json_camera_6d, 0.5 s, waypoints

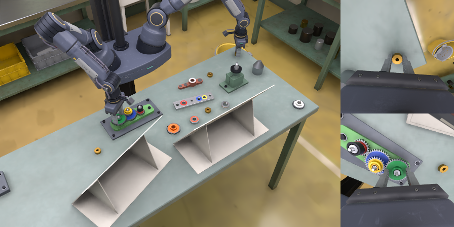R -245 16 1552, 2 66 75, -35 71 -61, 47. L 392 -353 1922, 2 66 75, -2 -75 66, 29. Base. Camera 2091, -3 -66 -75
{"right": {"position": [-0.245, 0.016, 1.552], "rotation": [0.937, 0.248, -0.245, -0.348, 0.712, -0.610], "gripper": 0.047}, "left": {"position": [0.392, -0.353, 1.922], "rotation": [-1.000, 0.028, 0.008, -0.016, -0.753, 0.658], "gripper": 0.029}, "base": [0.000, 0.000, 0.000]}

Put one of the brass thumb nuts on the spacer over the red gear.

{"right": {"position": [-0.240, 0.014, 1.487], "rotation": [0.893, 0.327, -0.310, -0.450, 0.678, -0.581], "gripper": 0.047}, "left": {"position": [0.349, -0.361, 1.858], "rotation": [-0.986, 0.140, -0.092, -0.166, -0.740, 0.652], "gripper": 0.000}, "base": [0.000, 0.000, 0.000]}
